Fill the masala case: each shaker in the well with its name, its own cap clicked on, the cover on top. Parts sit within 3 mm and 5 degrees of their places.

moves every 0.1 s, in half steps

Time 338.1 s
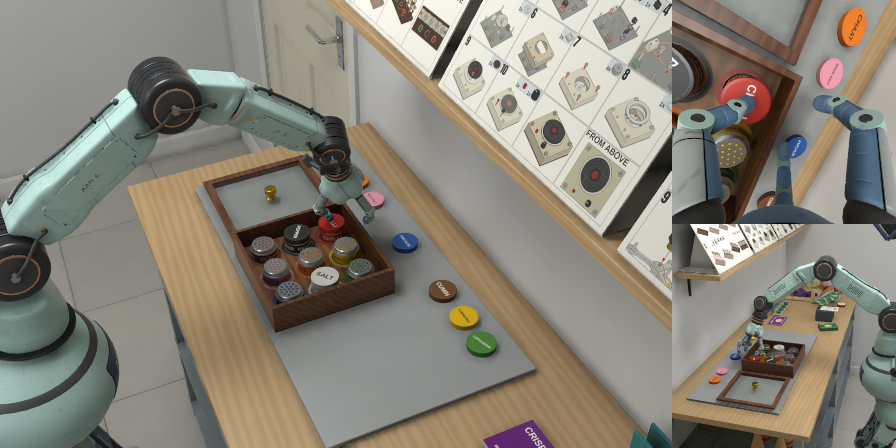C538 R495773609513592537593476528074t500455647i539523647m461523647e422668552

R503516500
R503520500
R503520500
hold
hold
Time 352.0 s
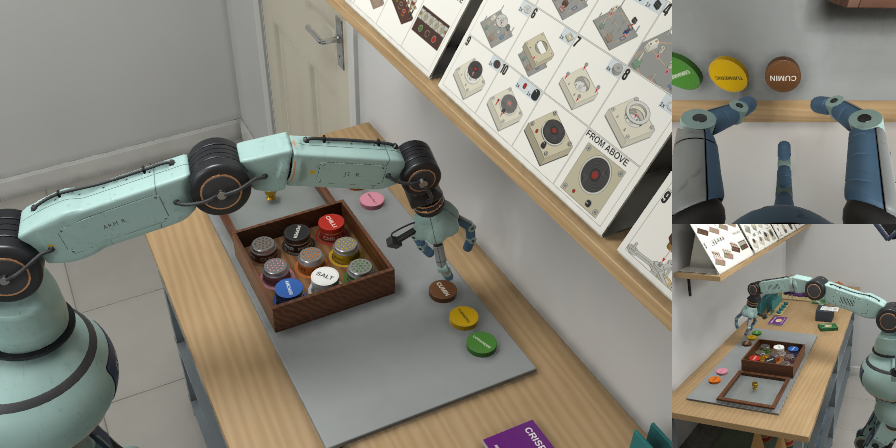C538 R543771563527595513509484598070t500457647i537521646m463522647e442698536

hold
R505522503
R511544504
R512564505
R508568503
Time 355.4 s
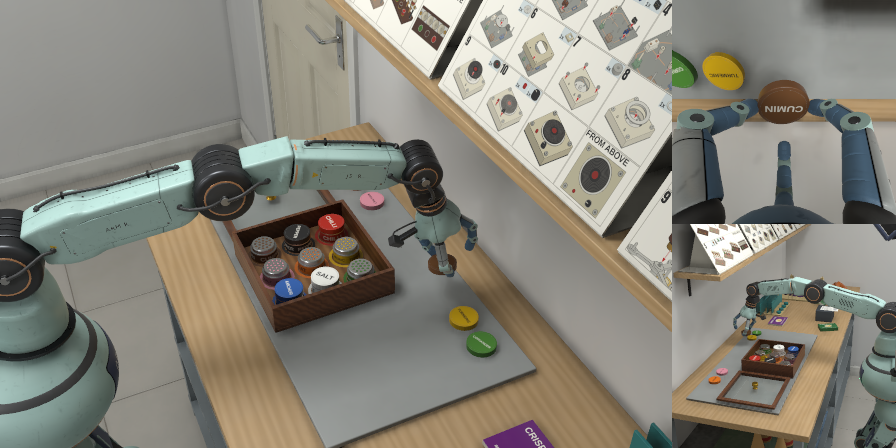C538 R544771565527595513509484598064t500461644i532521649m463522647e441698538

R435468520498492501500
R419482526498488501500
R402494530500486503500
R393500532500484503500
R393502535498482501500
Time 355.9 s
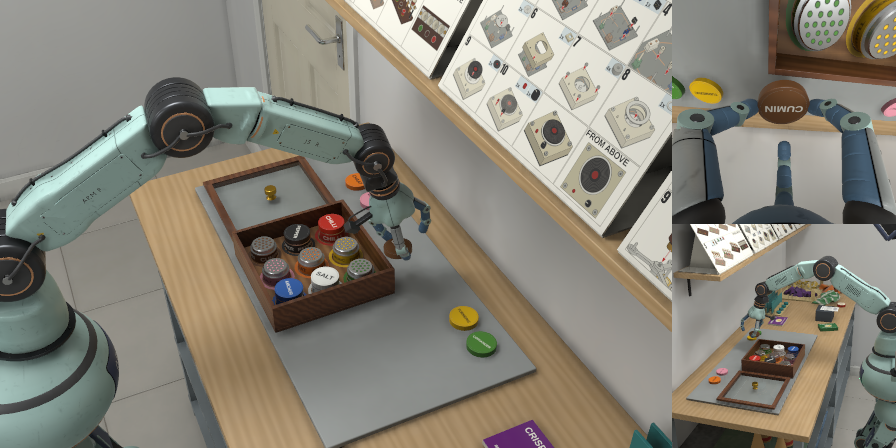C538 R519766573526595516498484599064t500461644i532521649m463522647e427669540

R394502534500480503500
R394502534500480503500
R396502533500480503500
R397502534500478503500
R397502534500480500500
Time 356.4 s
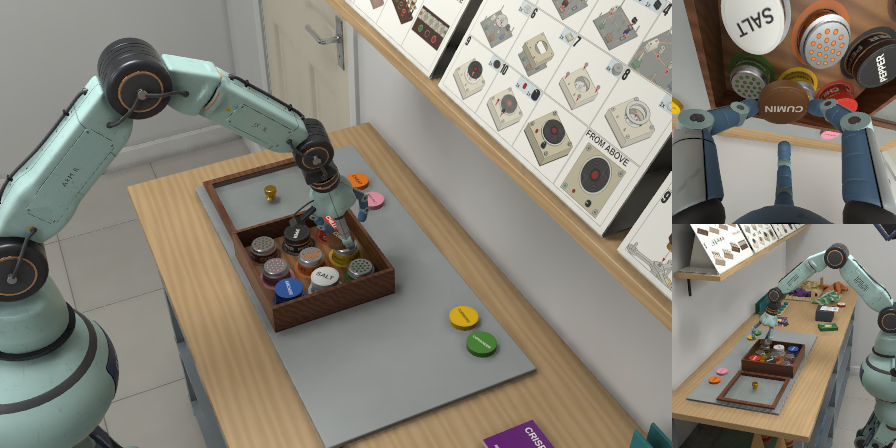C538 R491766582522595520479485597064t500461644i532521649m463522647e413653542

R396502533500480500500
R394500534501482502500
R397502534501482502500
R401506533500486503500
R409510529500488503500
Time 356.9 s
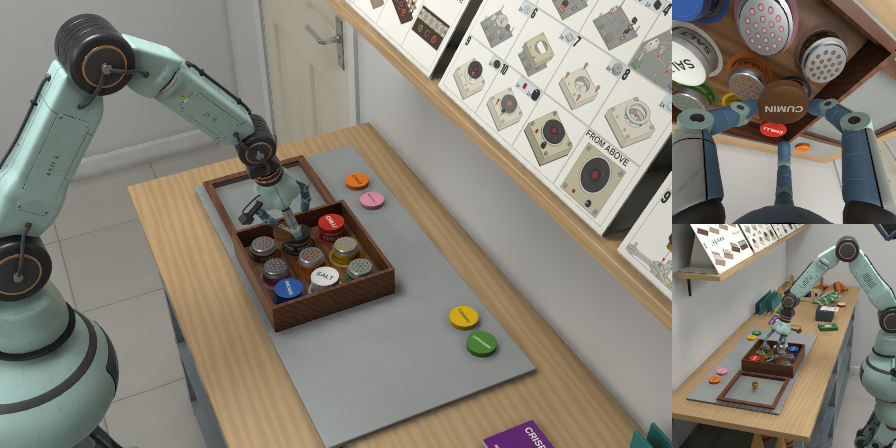C538 R462767592519595524464485592064t500461644i532521649m463522647e399644544

R432518522500492500500
R458524513500494500500
R480518507
hold
R500500500501500502500
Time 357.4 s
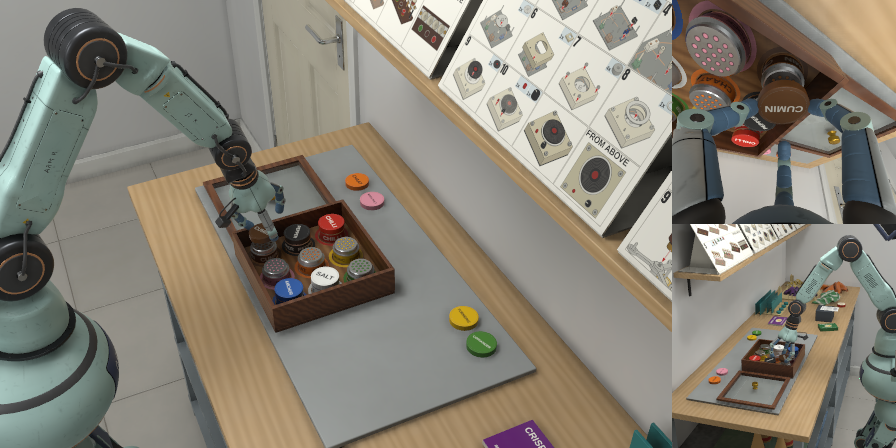C538 R452771595518595524459485590064t500461644i532521649m463522647e396643547

hold
hold
hold
R500510497502500509500
R500518494505500514500
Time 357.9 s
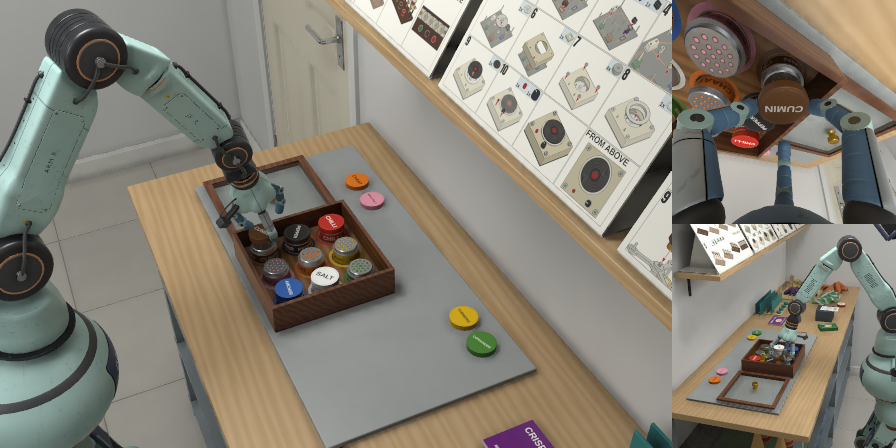C538 R451771595515596525460483590064t500461644i532521649m463522647e397643547

R502520496505500512500
R503520497504500507500
R502520499
R500518500
hold
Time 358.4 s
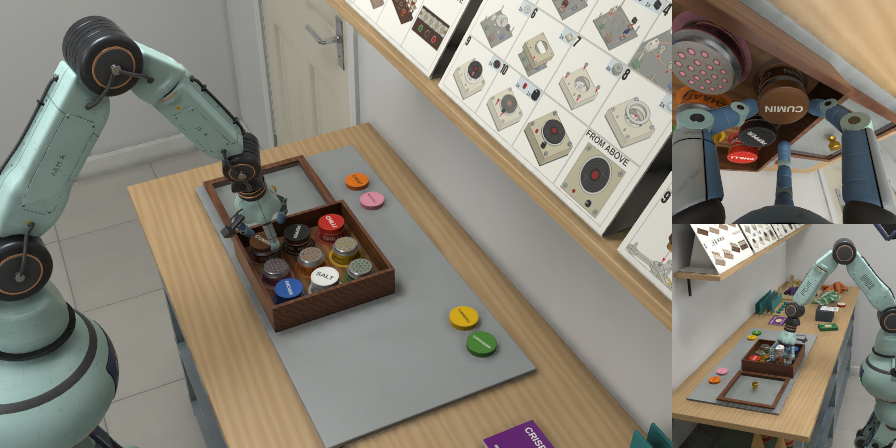C538 R452777594509596528461478589064t500461644i532521649m463522647e402647548

R500504500
R500500500
hold
hold
hold
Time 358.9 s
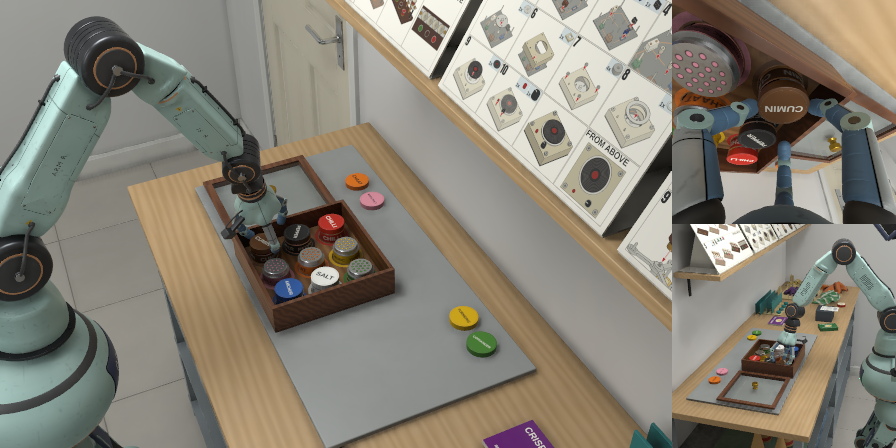C538 R452777594509596528461478589064t500460644i532521649m463522647e402647548

Rt500500501i497496499
Rt500501500i499500500
Rt500498500i502501500m498501500
Rt500497500i504502500m496502500
Rt500496500i504502500m498501500
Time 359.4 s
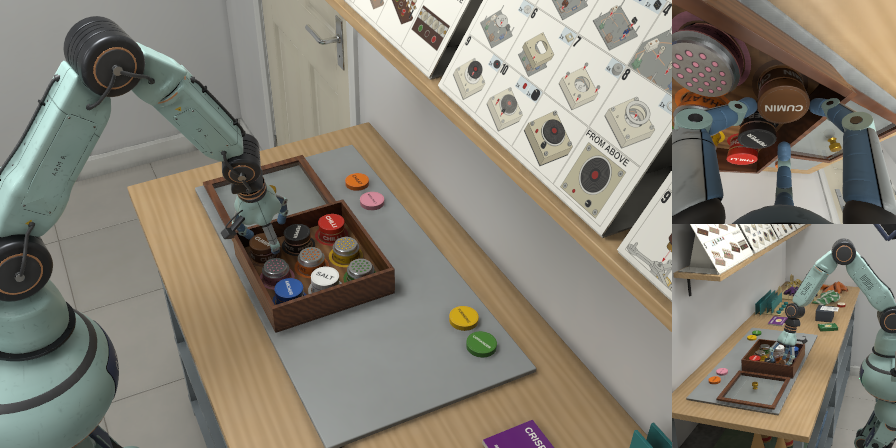C538 R452777594509596528461478589070t500457644i534523649m460523647e402647548

Ri504502499
Rt500500501i507503498
Rt500500502i505501498
Ri503499499
Rt500499501
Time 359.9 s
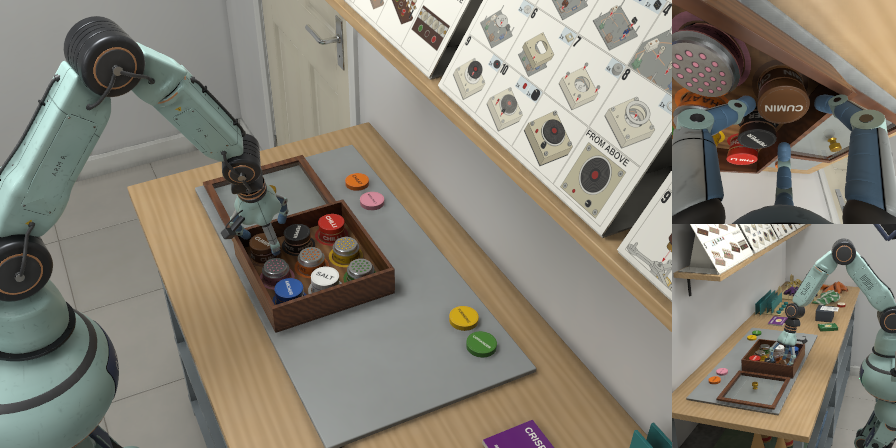C538 R452777594509596528461478589075t500456646i540524647m460523647e402647548

R498492501i500499499
R497476503i499499499
R486472512
R470482529
R464496534
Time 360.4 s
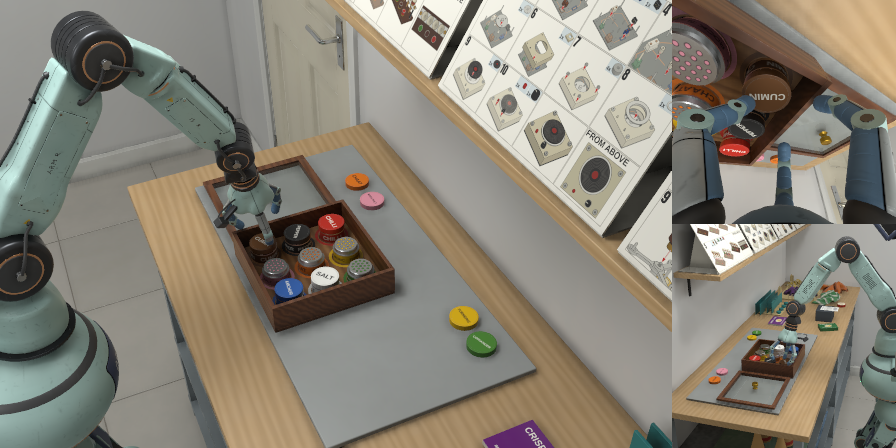C538 R447772599510596528461478589075t500455646i539523646m460523647e398644548

R473506526
R486510515
R494512505
R498516501
R498518501
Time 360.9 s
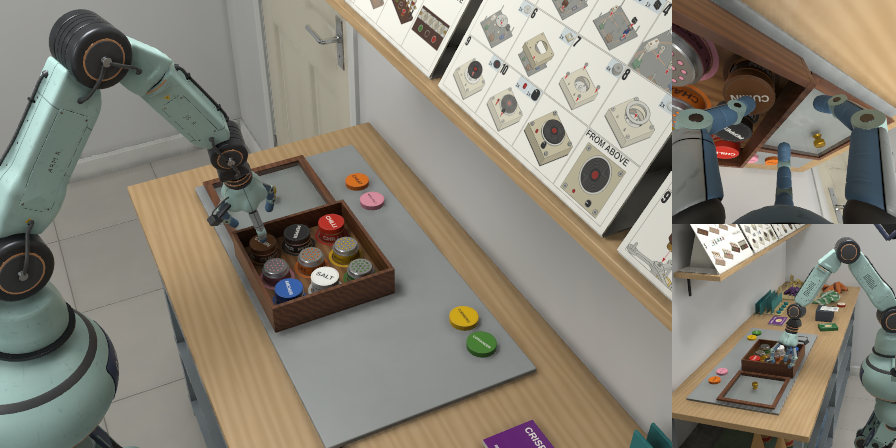C538 R445774601510596527461479590074t500456645i539523646m460523647e397645550

R497518503t500499501
Rt500497502
hold
Rt500496503
Rt500495503
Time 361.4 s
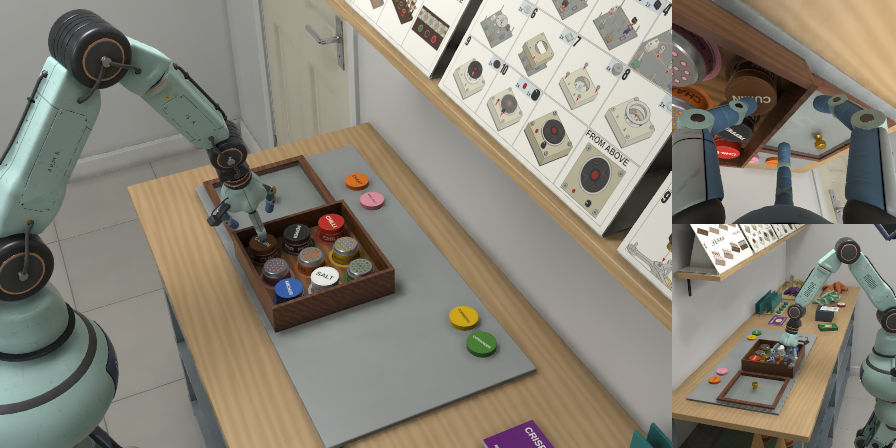C538 R445774601511596526460481590073t500457646i539523646m460523647e397645550

R499502508t500500501i497498500m503498500
R505482512t500507499i490494498m510494498
R528464523505504503500t500514497i483490496m517490496
R558458537503508500500t500498500i502501500m499501500
R580472549500512497500i507504502m493504502
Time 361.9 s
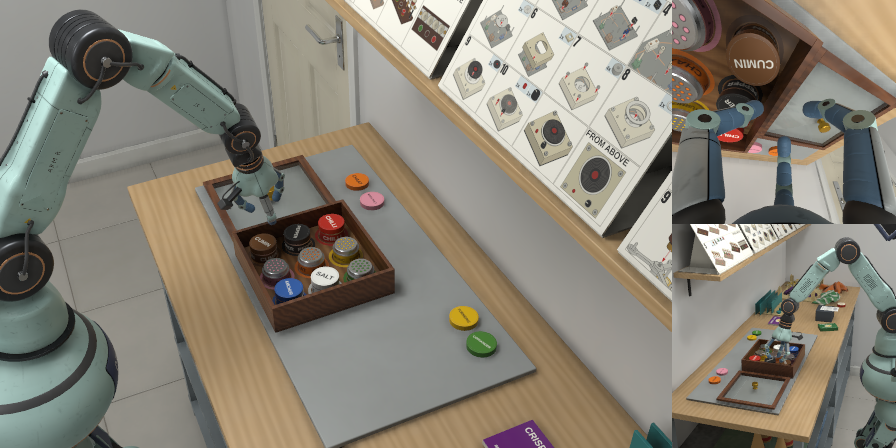C538 R453767607511596527464479591057t500462646i531518645m469518645e397645550

R591488559500514494500
R592498560500516494500
R591502559502518493500
R592502557501518492500
R594502559501518492500
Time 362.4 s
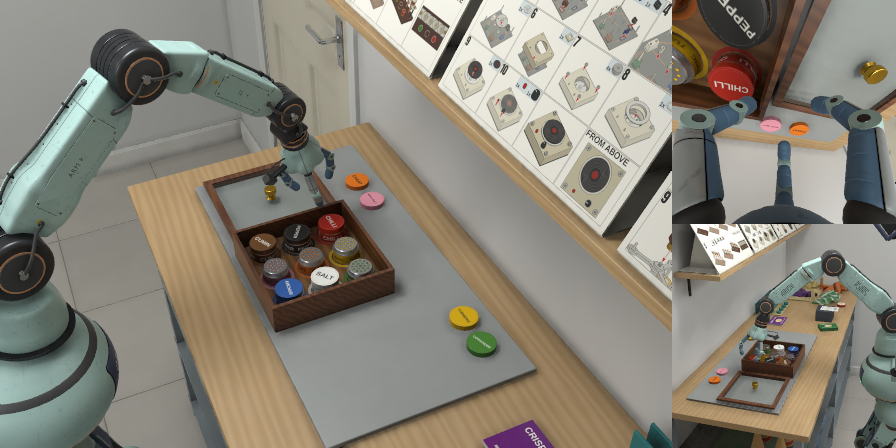C538 R476767621519595524476480595070t500457646i537521647m463522647e408658560

R594502562501516492500
R594502562502516490500
R592504560503516492500
R590508557502514493500
R576514548502510493500
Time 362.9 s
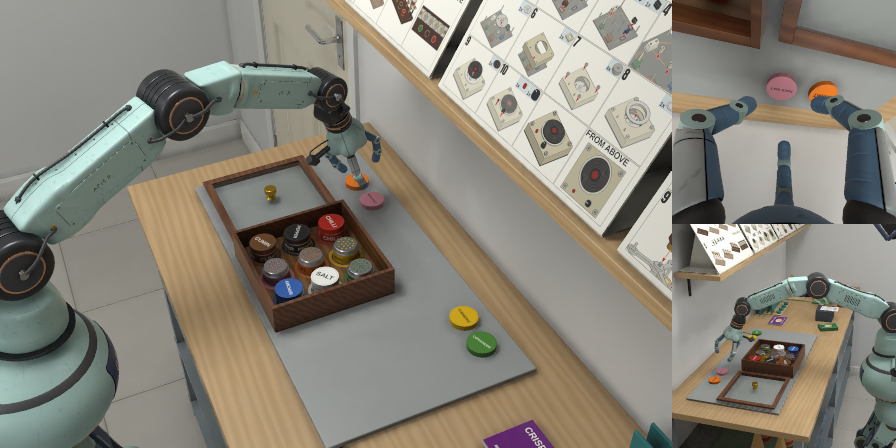C538 R503768638528594521490481598070t500457646i537521647m463522647e420683570

R553522533
R530520519502502496500
R512512508
hold
hold
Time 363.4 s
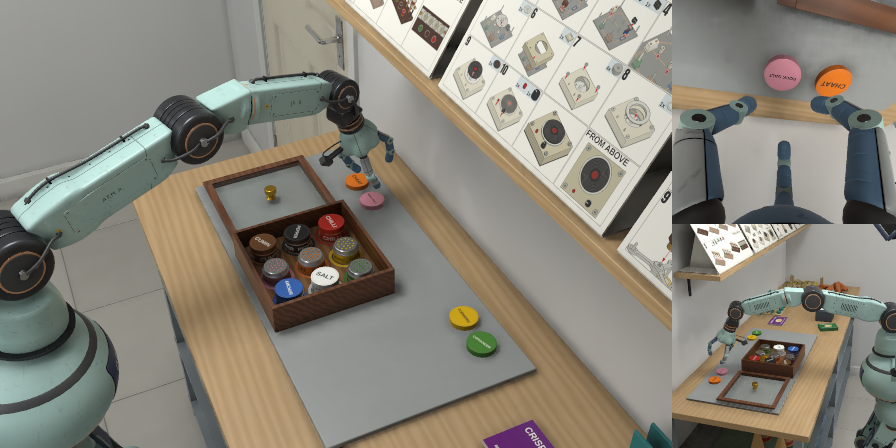C538 R509771642530593521491480598070t500457646i537521647m463522647e424698574

hold
hold
R505520503
R511542506
R514562507
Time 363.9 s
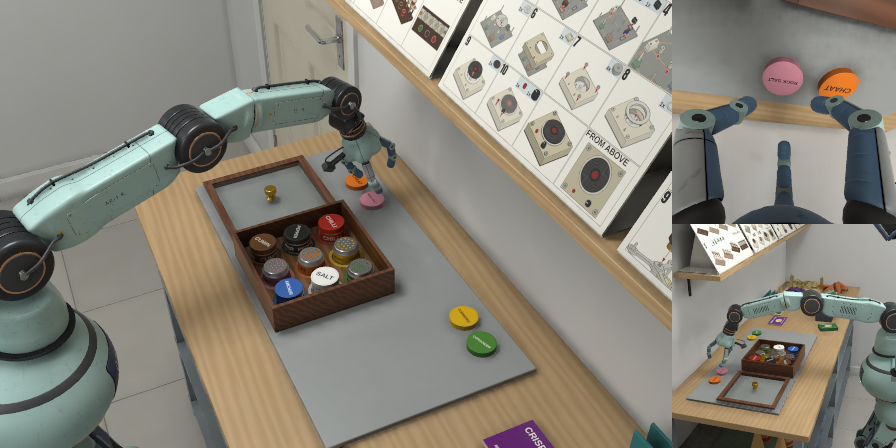C538 R510777642530593521491480598070t500457646i537521647m463522647e424703575

R510566505
R504556502
R501540502
R501524502
R501512502
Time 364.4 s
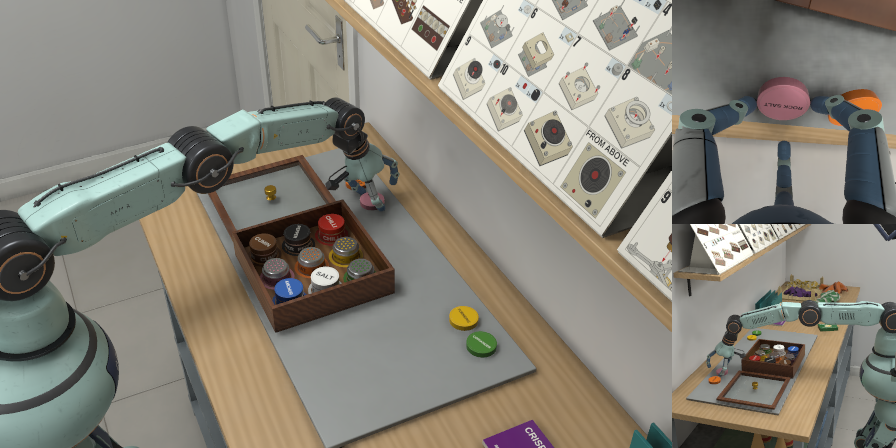C538 R511788643530593521491480598070t500457646i537521647m463522647e426716575

R500504500
hold
hold
R500502500t500499501i501500500
R500500500
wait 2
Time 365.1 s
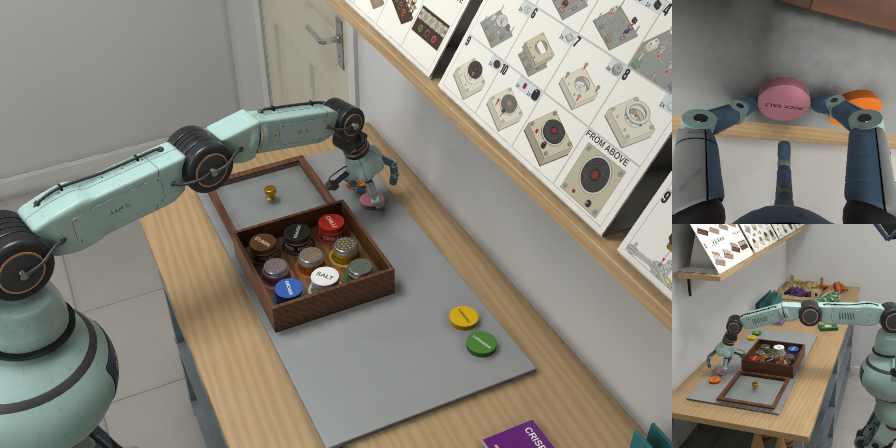C538 R511788643530593521491480598070t500457647i537521647m463522647e426715575

Ri491495500
Rt500504500i493496501
Rt500507499i493496501
Rt500510499i493496501
Rt500511499i493495501
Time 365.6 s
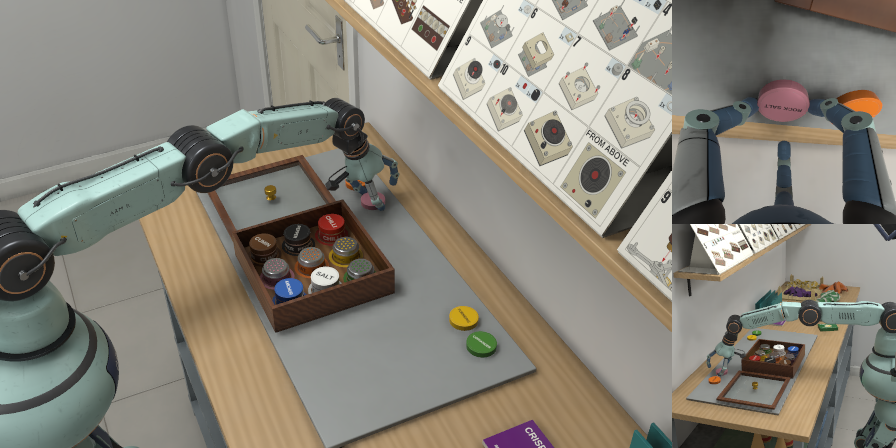C538 R511788643530593521491480598064t500460647i532520648m463522647e426715575

Rt500511498i493492500
hold
Rt500508498
Rt500506497
Rt500505497
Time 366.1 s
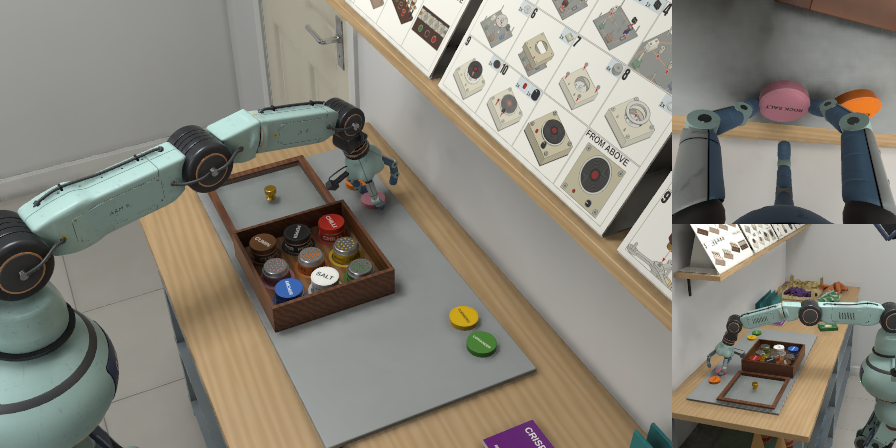C538 R511788643530593522491480598063t500462646i531521650m463522647e426715575

hold
hold
R501476502
R500448500
R497420497
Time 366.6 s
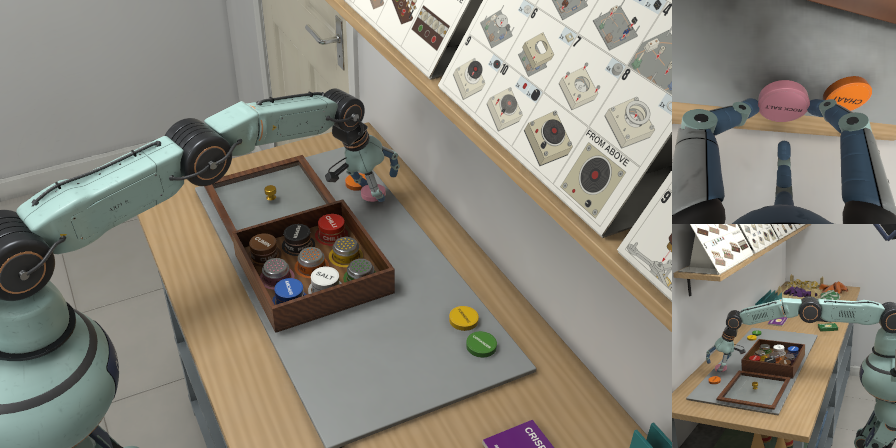C538 R511781643530593522491480598064t500461645i531521650m463522647e425711575

R493410492
R483426475498504501500
R469454455498510501500
R459468443498514501500
R445480428497518503500
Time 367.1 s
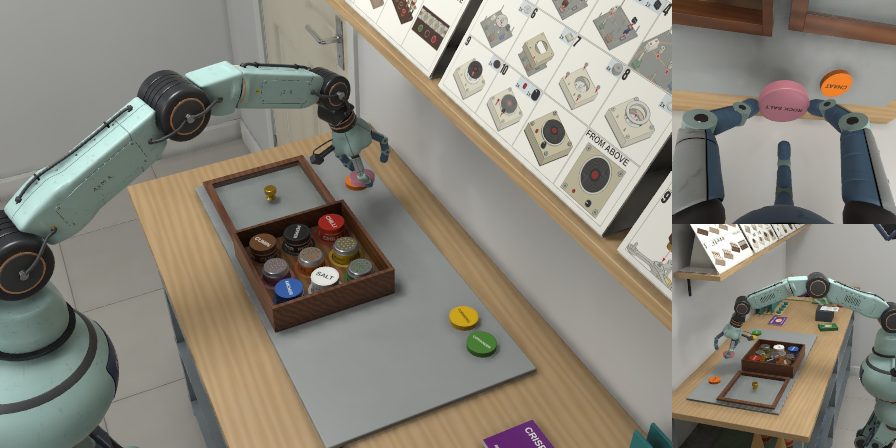C538 R504765633532593519499481598064t500461645i531521650m463522647e420683570

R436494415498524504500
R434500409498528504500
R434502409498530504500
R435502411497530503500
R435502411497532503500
